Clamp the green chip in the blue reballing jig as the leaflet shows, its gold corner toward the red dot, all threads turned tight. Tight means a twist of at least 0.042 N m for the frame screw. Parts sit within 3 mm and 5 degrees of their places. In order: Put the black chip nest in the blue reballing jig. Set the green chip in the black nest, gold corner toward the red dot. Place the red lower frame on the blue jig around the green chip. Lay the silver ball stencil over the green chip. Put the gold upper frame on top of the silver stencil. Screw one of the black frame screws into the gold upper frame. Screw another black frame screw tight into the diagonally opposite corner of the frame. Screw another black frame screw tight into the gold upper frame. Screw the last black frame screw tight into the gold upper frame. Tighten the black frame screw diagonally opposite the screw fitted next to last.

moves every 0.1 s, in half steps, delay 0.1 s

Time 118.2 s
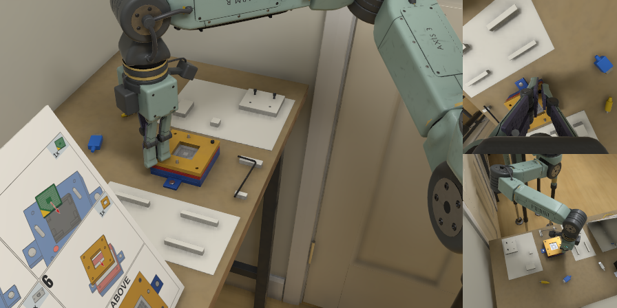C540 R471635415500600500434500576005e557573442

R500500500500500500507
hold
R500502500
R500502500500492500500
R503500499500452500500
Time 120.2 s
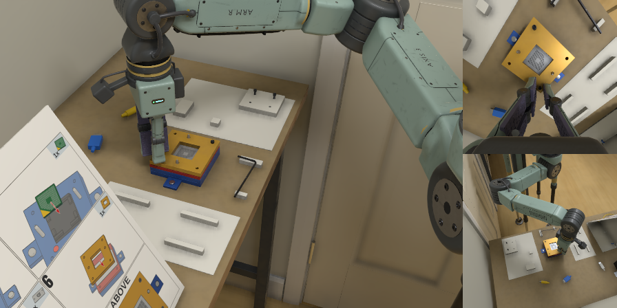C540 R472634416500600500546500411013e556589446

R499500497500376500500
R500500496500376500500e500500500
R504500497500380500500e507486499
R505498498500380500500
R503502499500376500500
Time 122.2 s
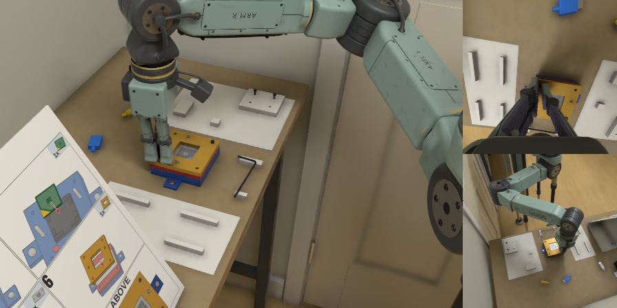C540 R474635415500600500538500593005e557589447

R496500496500624500500
R493500496500624500500
R493500496500622500500
R494500499500622500500
R493500501499624502500
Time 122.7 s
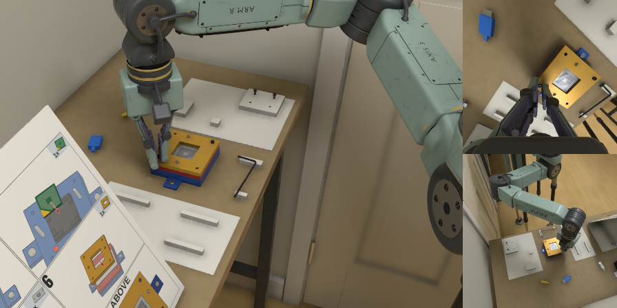C540 R473635414501600500598499521005e557583445

R493500501502624501500
R494500504502626501500
R494500504500626500500e498484495
R495500506499624502500e500498500
R495500506502622501500e499492497
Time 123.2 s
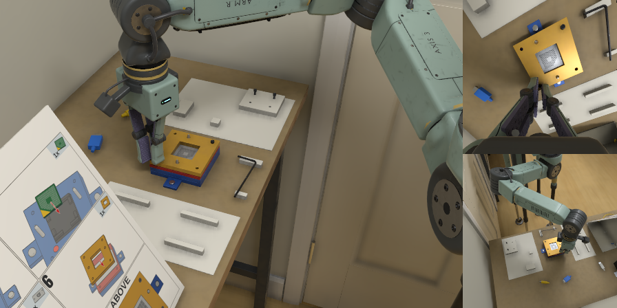C540 R471635415500600500563500422005e557576443

R496500507502622501500e500500500
R499500506502622501500e502500501
R501500507499624502500
R501500507500622500500e506500501
R504500506500622500500
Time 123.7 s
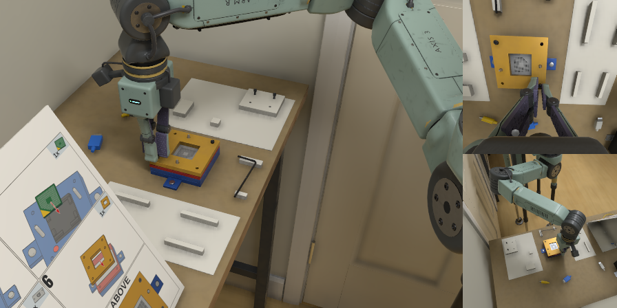C540 R471635416500600500461500408005e557575443

R504500504500622500500e504510504
R504500504502624501500e505502503
R505500503500626500500e505502503
R506500501500624500500e505504503
R506500501500626500500
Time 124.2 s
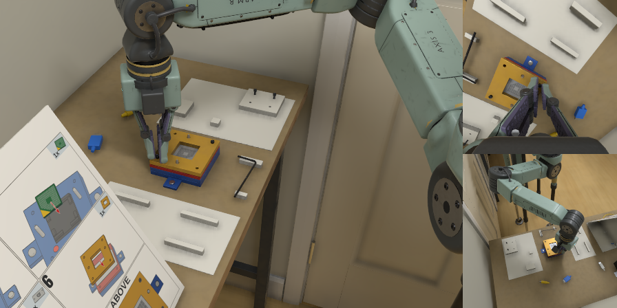C540 R472635417500600500400500502005e559576444

R505500498500622500500
R505500498502616501500e508466488
R503500499500574500500
R500500500500532500500
R500500500
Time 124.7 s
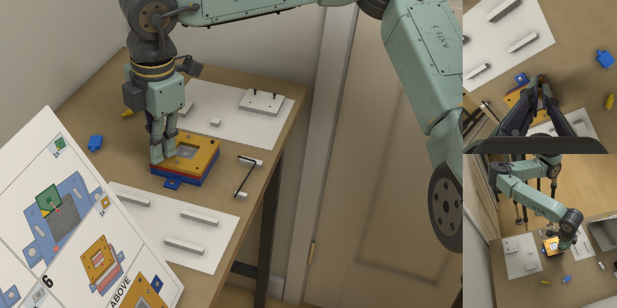C540 R473635417500600500437500578005e560571442

hold
R500500500500498500510
R499500502500498500507
hold
R500500500
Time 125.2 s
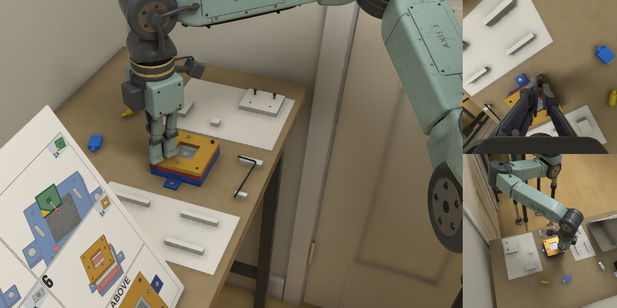C540 R473635417500600500438500578011e560571442

R500502500500492500500
R499500502500452500500
R496498503500406500500
R495498502500382500500
R493500501500376500500
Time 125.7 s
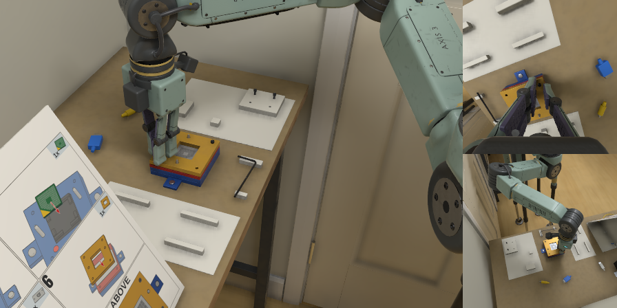C540 R473635417500600500411500546013e560575443

R493500501500376500500
R492500498500376500500
R495500497500376500500e489536508
R495500497500376500500
R496500496500376500500
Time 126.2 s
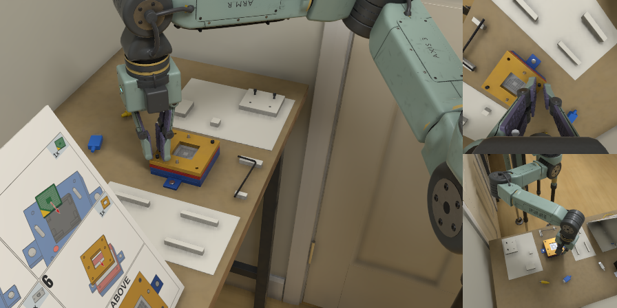C540 R471635417500600500418500443013e557584445

R496500494500376500500
R497500492500376500500
R499502493500376500500
R501502494500378500500e498498499
R503500495500376500500
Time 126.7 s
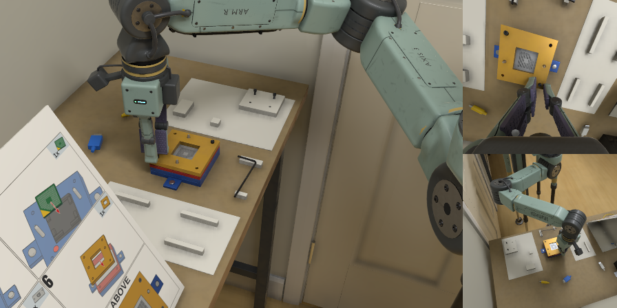C540 R471635416500600500502500400013e555589446

R503498495500376500500
R503500495500376500500e499508502
R504500496500376500500e507486499
R508500497500376500500
R507500499500376500500
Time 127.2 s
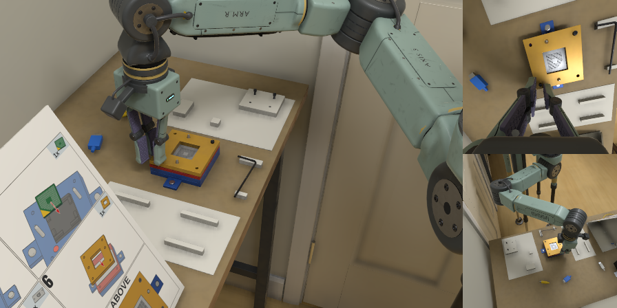C540 R472635414500600500594500466013e555588446

R506502501500378500500e506496501
R505502503500376500500e509488500
R507500504500378500500
R504502504500378500500e504506502
R504502504500378500500e507490499
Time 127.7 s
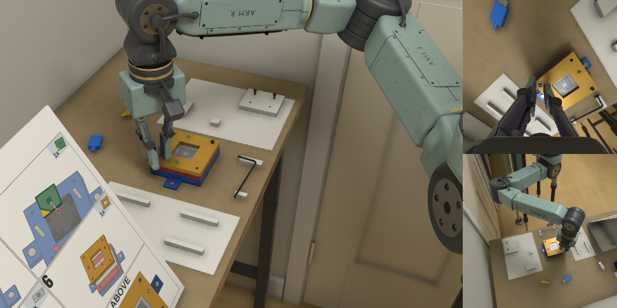C540 R473635415500600500574500568013e557589447

R504502506501378498500
R501502507500384500487
R500500504500424500500
R501502503500470500500
R500500500
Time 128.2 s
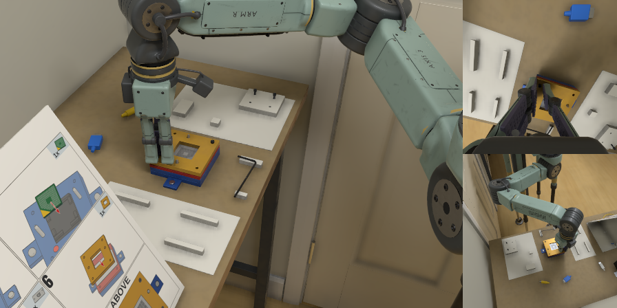C540 R474635416500600500498500600008e557590447

R500500500500500500500
hold
R500500500500508500500
R499500497500548500500
R498500495500592500500
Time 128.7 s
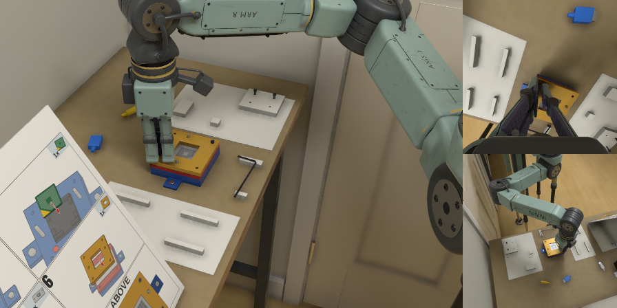C540 R474635416500600500501500600005e557589447

R498500495500616500500
R496500494500624500500
R496500496500624500500
R493500496500624500500
R493500496500624500500
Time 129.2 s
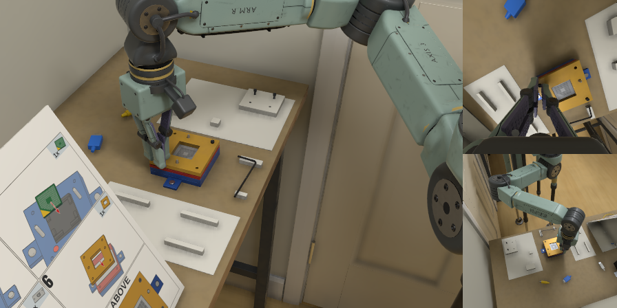C540 R473635414500600500586500551005e557582445

R494500499500622500500
R493500501502624501500
R493500501502624501500
R494500504502622501500e499490497
R494500504499622502500
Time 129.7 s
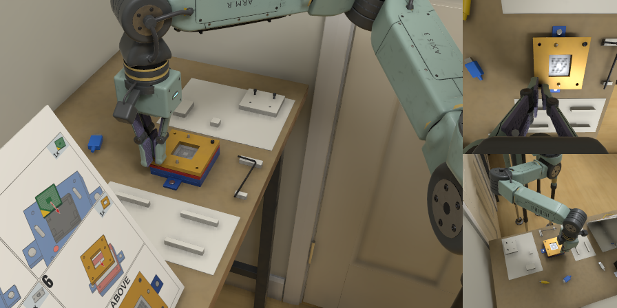C540 R471635414501600500585499447005e557576443

R496500504499622502500e500500500
R496500507500626500500e502502501
R496500507500624500500e501496498
R499500506502624501500e501506503
R501500507502622501500
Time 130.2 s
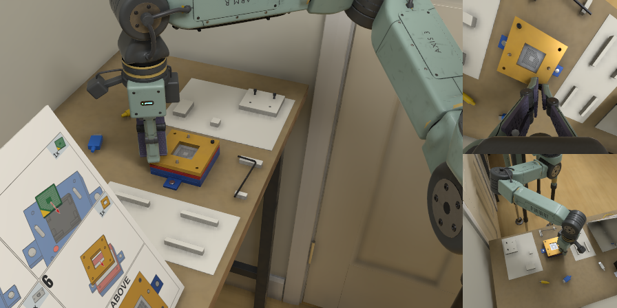C540 R471635416500600499494499400005e557576443

R501500507500624500500e504496500
R504500506500624500500e504502502
R504500504500622500500
R505500503500622500500e504510504
R505500503500622500500
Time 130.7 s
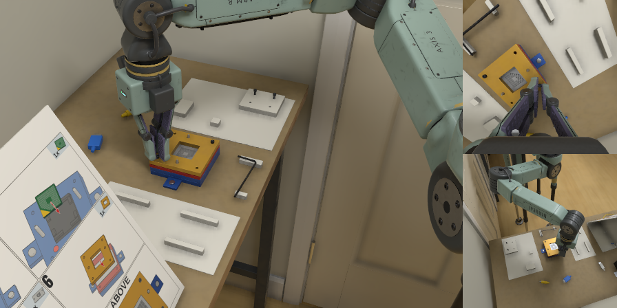C540 R472635417500600499408500460005e559576443

R506500501500622500500e504500500
R506500501501624498500e504502502
R505500498500624500500
R504500497500616500500
R504500497500576500500
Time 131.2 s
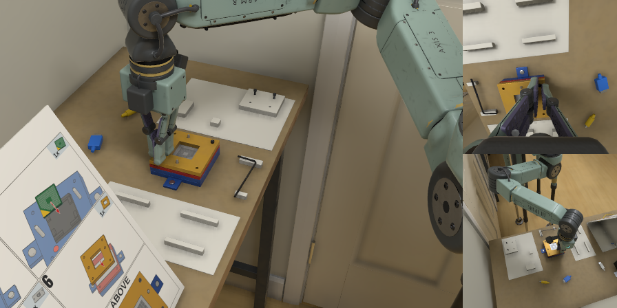C540 R473635417500600500421500561005e560574443

R500500500500532500500
R500500500500506500500
hold
R500500500500500500510
R500500500500500500507
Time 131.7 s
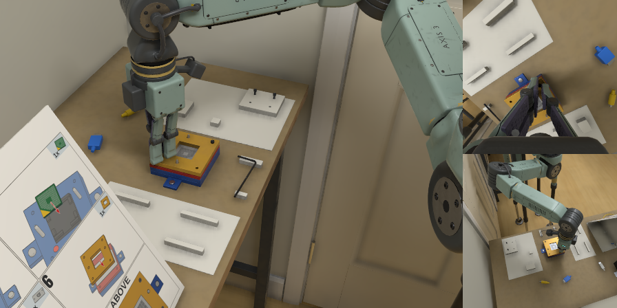C540 R473635417500600500438500578005e561572442

hold
hold
R499500502500492500500
R498500504500452500500
R496498503500408500500e493532510
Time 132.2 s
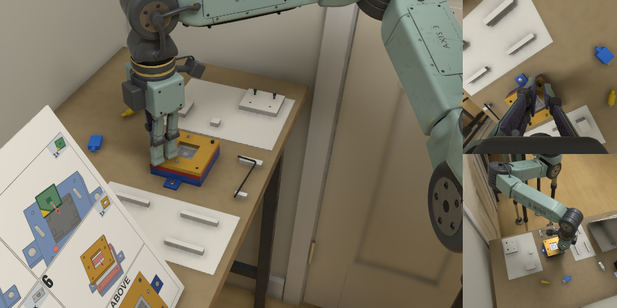C540 R473635417500600500436500577013e561572442

R495498502500382500500
R493498501500376500500
R493500501500376500500
R494500499502378501500
R493500496502376501500
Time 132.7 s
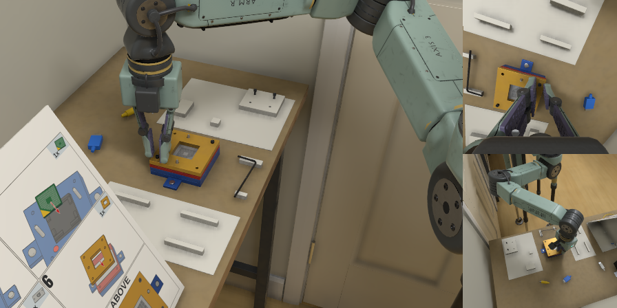C540 R472634417500600500400500493013e558580445

R495500497500378500500
R496502496500378500500
R496500496500378500500
R497500492500376500500e489528504
R499500493500374500500e493510501
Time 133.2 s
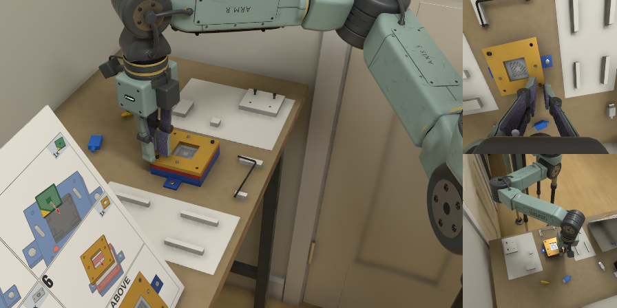C540 R471634416500600500459499409013e556587446

R501502494500378500500e496496498
R503500495502376501500
R504500493500376500500e497510501
R504500496500376500500e503492499
R506500496500378500500
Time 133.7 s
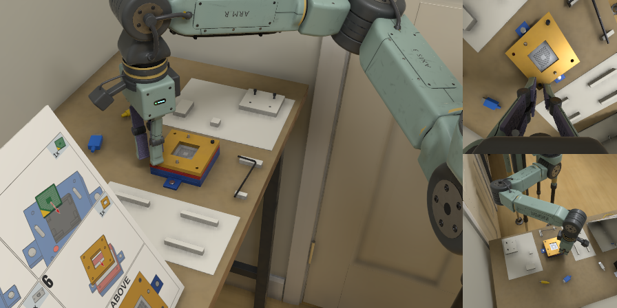C540 R471635415500600500563500422013e555589446

R508498497500376500500
R505500498500376500500e506496501
R506500501500374500500e505486498
R508500502500378500500
R505502503500376500500e505508503
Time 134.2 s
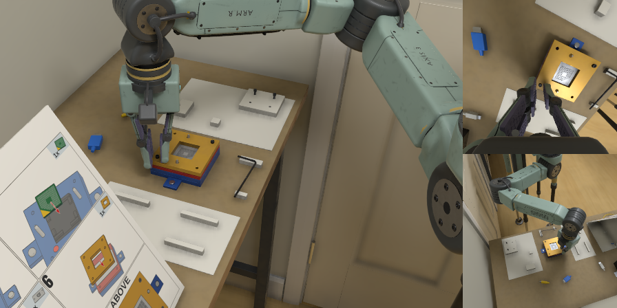C540 R473634414500600500596500529013e556588446

R504504504500376500500e504494500
R504502504501376498500
R504500506500376500500
R501502507500384500487
R500500504500426500500
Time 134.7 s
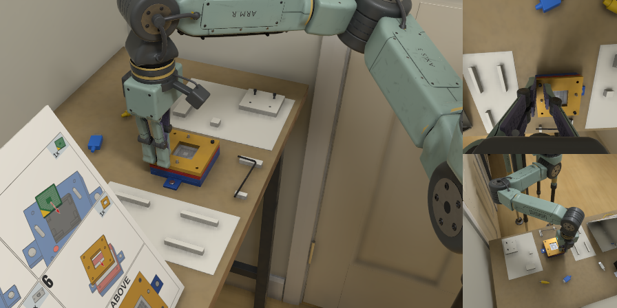C540 R474635415500600500519500598013e557591447

R499500502500468500500
R500500500
hold
hold
R500500500500508500500
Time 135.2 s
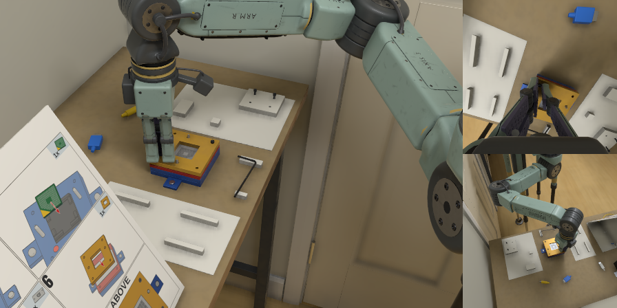C540 R474635416500600500495500600005e557592447

R499500497500548500500
R498500495500594500500
R496500494500620500500e503470495
R496500494500624500500
R496500496500622500500
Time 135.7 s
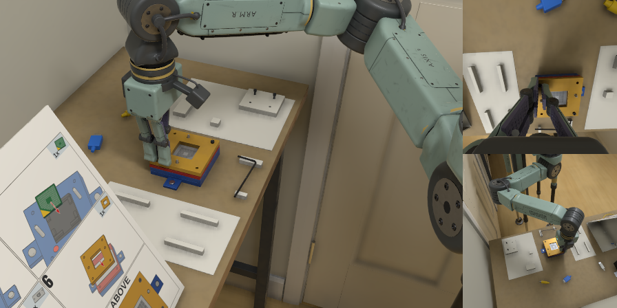C540 R473635415500600500557500582005e557586446

R496500496500622500500
R495500497500622500500
R492500498500624500500
R493500501500622500500
R493500501502624501500
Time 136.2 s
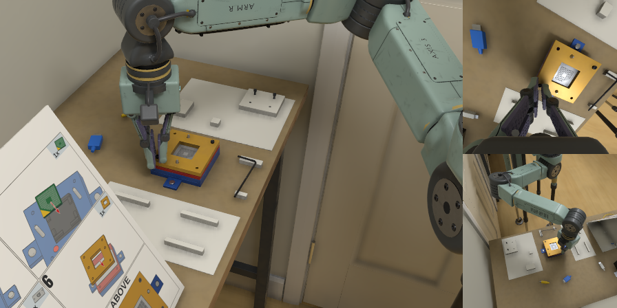C540 R472635414501600500600499500005e557581445

R494500504502624501500e502476492
R494500504502624501500e499494497
R496500504499622502500
R497500505499622502500e502500501
R496500507500622500500e502500501
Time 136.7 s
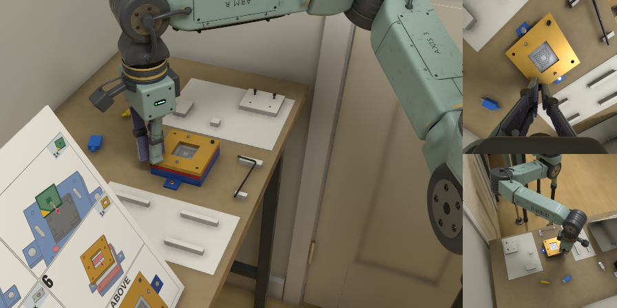C540 R471635415500600499537499407005e557576443

R499500506500626500500e501494498
R501498507502624501500e502502501
R502498505502626501500
R504498506500624500500e503508504
R504498504500622500500e504502502
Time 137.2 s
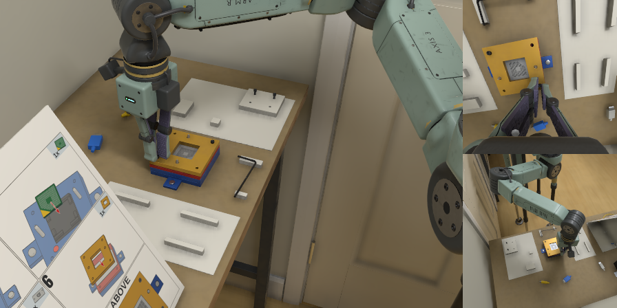C540 R471635417500600500434500425005e558576443

R504498504500622500500e507492499
R505498503500622500500e506500501
R506498501500622500500
R505498498500622500500e505492498
R505498498500624500500e504500502
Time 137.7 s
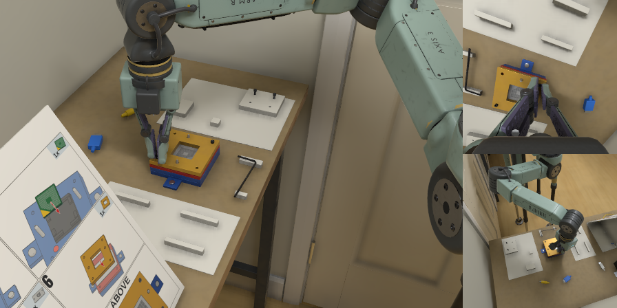C540 R473635417500600500403500523005e560575443

R505498498500616500500
R503498499500574500500
R500498500500532500500
R500498500
hold
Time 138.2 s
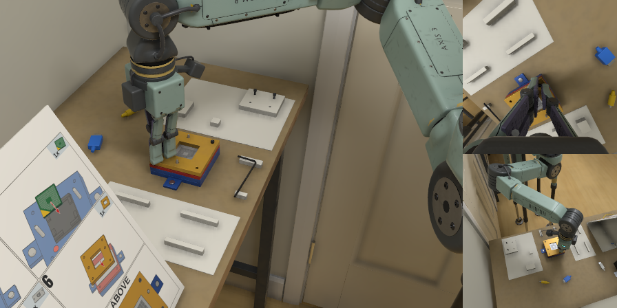C540 R473635417500600500438500578005e560574443

R500498500500500500510
R500498500500500500507
hold
hold
R500502500500492500500
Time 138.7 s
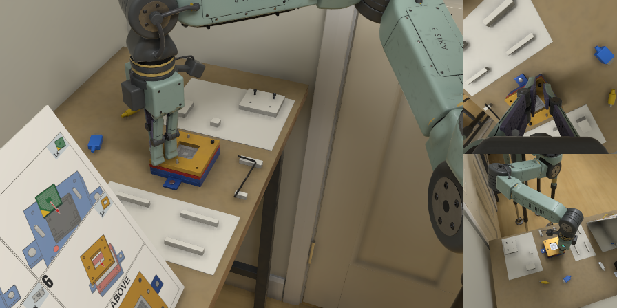C540 R473635417500600500438500578013e560573443

R499500502500452500500
R496498504500408500500e493532510
R494498504500384500500
R495500502500378500500
R494500499502378501500
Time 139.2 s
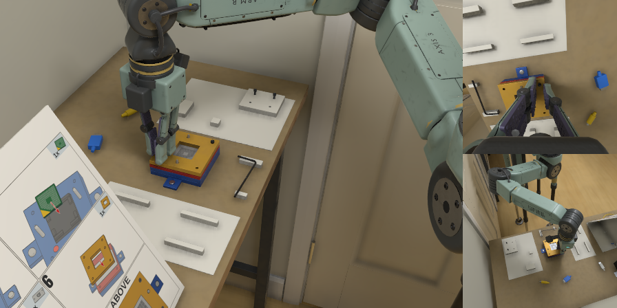C540 R473635417500600500407500537013e559578444

R492500498500378500500
R492500498500378500500
R495500497500378500500
R497500496500380500500e491528504
R496500494500380500500
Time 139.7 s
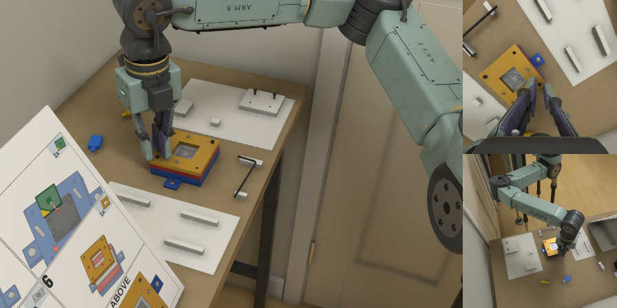C540 R471634417500600500424500435013e556585446

R496500494500380500500e493512501
R499500493500378500500e496496498
R501500494500376500500
R501500494500378500500
R503500495500376500500e503494499
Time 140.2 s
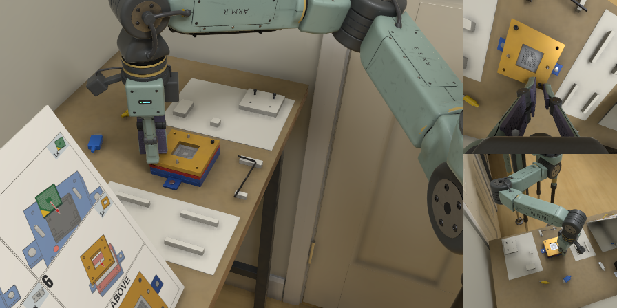C540 R471634415500600500530500405013e554589446

R505500494500378500500e505486498
R506500496500378500500e506496501
R506500496500376500500
R505500498500378500500e506494501
R507500499500378500500
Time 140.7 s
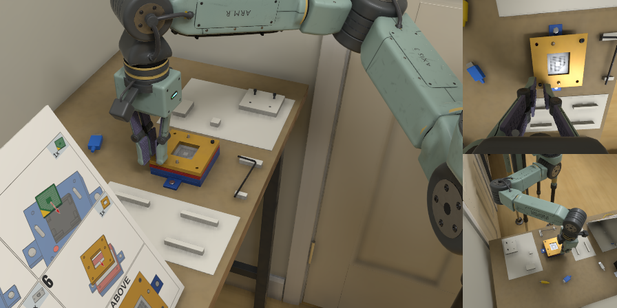C540 R472634414500600500596500471013e555589446

R507500504500380500500
R505504503500380500500e508500502
R504502504500378500500e507488499
R504500504501380498500
R502502505500380500500
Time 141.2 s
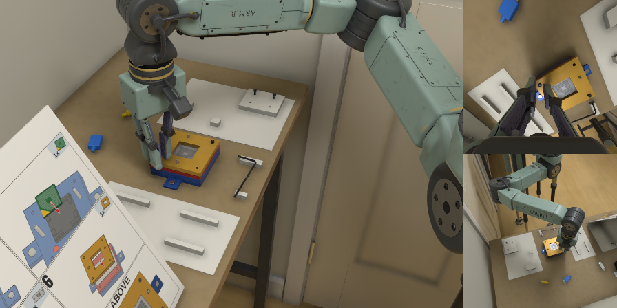C540 R473635415500600500563500577013e557588446

R502502505500386500487
R503500504500424500500
hold
hold
R500500500500500500500
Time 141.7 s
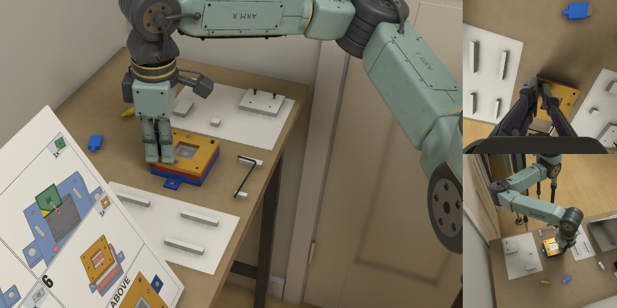C540 R474635416500600500504500600006e557592447

hold
R500500500500508500500
R499500497500548500500
R498500495500592500500
R496500494500616500500
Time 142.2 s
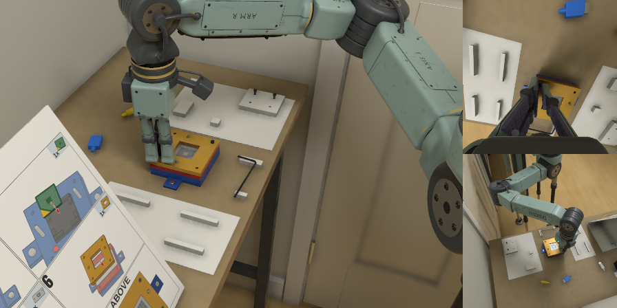C540 R474635415500600500516500599005e557591447

R496500496500620500500
R496500496500620500500
R493500496500622500500
R492500498500620500500
R494500499500620500500
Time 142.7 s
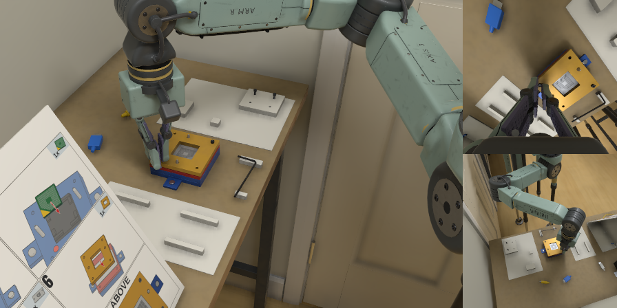C540 R473635414501600500594499535005e557585446

R493500501502622501500
R492500503502622501500e504462488
R494500504502620501500
R496500504499620502500e503482495
R495500506499622502500e502498501
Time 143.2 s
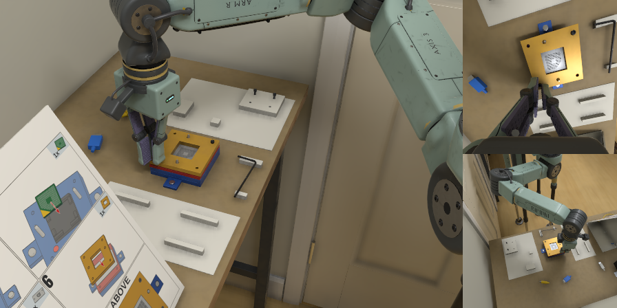C540 R471635415501600500569500427005e557576443

R496500507500620500500e501494498
R499500506502622501500e497506501
R501500507502622501500
R501500507500622500500e504502502
R504500506500620500500e502502501
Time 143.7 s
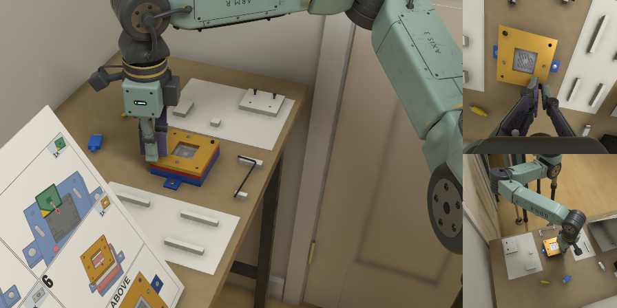C540 R471635416500600500480500402005e557576443

R504500504500620500500
R504500504500622500500e504502502
R505500503500622500500e504502502
R505500503500618500500
R498500499500476500500e500500500
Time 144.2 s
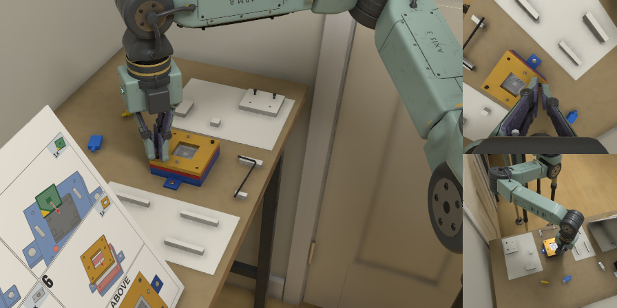C540 R472635417499600500402499481005e559575443

hold
hold
hold
hold
R502502501500536500500
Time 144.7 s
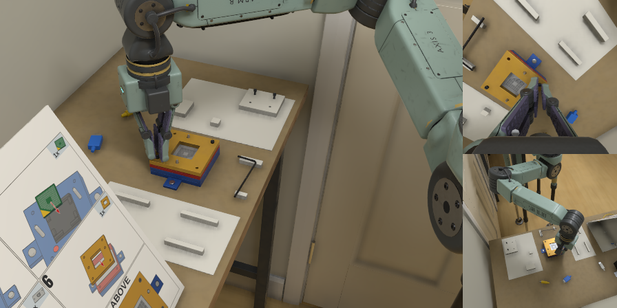C540 R472635417500600500408500461005e559576443

R504502502501572498500e502500501
R504502500501592498500e501508503
R504502500500590500500
R505502498500592500500
R505502498500594500500e504502502
